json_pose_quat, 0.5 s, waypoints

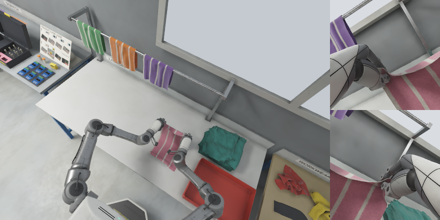R 796 -97 208, 69 14 -71, 72 0 69, 0, tips 20 57 129, 27 63 137, 5 55 133, -11 53 131. L 795 99 208, 69 -14 -71, -72 0 -70, 0, tips 19 -50 131, 19 -64 135, 5 -57 133, -11 -57 131. Base. Camera 165 -131 1461, 50 20 -84, 51 -85 11
{"right": {"position": [0.796, -0.097, 0.208], "rotation": [0.218, 0.637, 0.672, 0.309], "gripper": 0.000, "thumb": [0.020, 0.057, 0.129], "index": [0.027, 0.063, 0.137], "middle": [0.005, 0.055, 0.133], "ring": [-0.011, 0.053, 0.131]}, "left": {"position": [0.795, 0.099, 0.208], "rotation": [0.220, -0.636, 0.671, -0.311], "gripper": 0.000, "thumb": [0.019, -0.050, 0.131], "index": [0.019, -0.064, 0.135], "middle": [0.005, -0.057, 0.133], "ring": [-0.011, -0.057, 0.131]}, "base": [0.000, 0.000, 0.000]}

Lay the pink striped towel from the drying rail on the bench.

{"right": {"position": [0.891, -0.100, 0.099], "rotation": [0.122, 0.673, 0.697, 0.217], "thumb": [0.023, 0.081, 0.113], "index": [0.020, 0.035, 0.123], "middle": [0.006, 0.047, 0.129]}, "left": {"position": [0.890, 0.096, 0.099], "rotation": [0.121, -0.674, 0.696, -0.218], "thumb": [0.023, -0.082, 0.113], "index": [0.021, -0.039, 0.124], "middle": [0.006, -0.050, 0.129], "ring": [-0.011, -0.056, 0.131]}}
